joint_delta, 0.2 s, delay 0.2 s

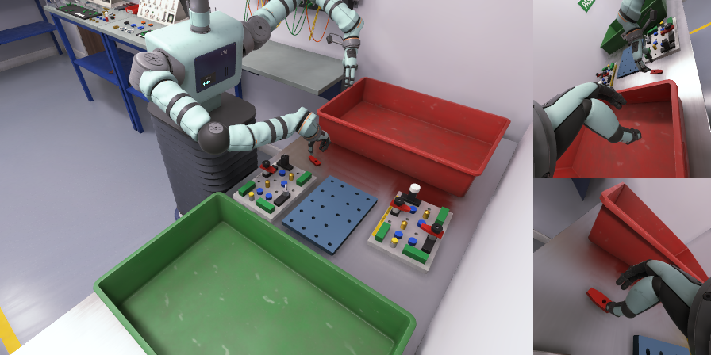R joints 78 21 -71 80 92 -56 14, 480 121 60, -10 3 -99, 28 96 0, 34, tips 13 16 104, 20 62 105, 6 63 105. L joints 50 115 -51 116 146 -48 -32, 424 379 218, 0 0 -100, -67 74 0, 50, tips 13 -8 104, 20 -70 105, 5 -71 105. Torso joints 200. Base. Camera 978 -692 783, -50 54 -67, 75 66 -3

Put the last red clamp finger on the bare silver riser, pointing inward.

R497500474532390517566501t500500500i500500500m500500500 L500500500500499500501501t500500500i500500500m500500500 B500500500
